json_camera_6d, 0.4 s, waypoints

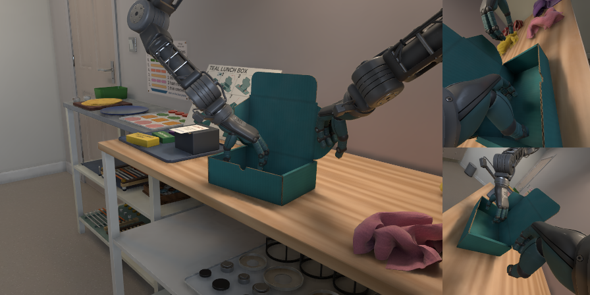R 255 -1 947, 9 85 52, -38 -46 80, 35, tips 15 21 125, 21 72 125, 4 72 126, -12 73 122. L 63 46 1109, 5 91 41, -98 -3 18, 70, tips 15 -4 124, 21 -89 125, 4 -89 126, -13 -90 122. Base. Camera 1250, 0 -96 -27
{"right": {"position": [0.255, -0.001, 0.947], "rotation": [-0.920, 0.274, -0.279, -0.380, -0.457, 0.804], "gripper": 0.035, "thumb": [0.015, 0.021, 0.125], "index": [0.021, 0.072, 0.125], "middle": [0.004, 0.072, 0.126], "ring": [-0.012, 0.073, 0.122]}, "left": {"position": [0.063, 0.046, 1.109], "rotation": [-0.177, 0.410, -0.895, -0.983, -0.029, 0.181], "gripper": 0.070, "thumb": [0.015, -0.004, 0.124], "index": [0.021, -0.089, 0.125], "middle": [0.004, -0.089, 0.126], "ring": [-0.013, -0.090, 0.122]}, "base": [0.000, 0.000, 0.000]}

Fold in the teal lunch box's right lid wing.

{"right": {"position": [0.327, -0.004, 0.973], "rotation": [-0.911, 0.299, -0.283, -0.407, -0.545, 0.733], "gripper": 0.028, "thumb": [0.015, 0.024, 0.125], "index": [0.021, 0.069, 0.125], "middle": [0.004, 0.070, 0.125], "ring": [-0.012, 0.070, 0.122]}, "left": {"position": [0.063, 0.076, 1.117], "rotation": [-0.195, 0.398, -0.896, -0.980, -0.047, 0.192], "gripper": 0.070, "thumb": [0.015, -0.004, 0.124], "index": [0.021, -0.089, 0.125], "middle": [0.004, -0.089, 0.126], "ring": [-0.013, -0.090, 0.122]}, "base": [0.000, 0.000, 0.000]}
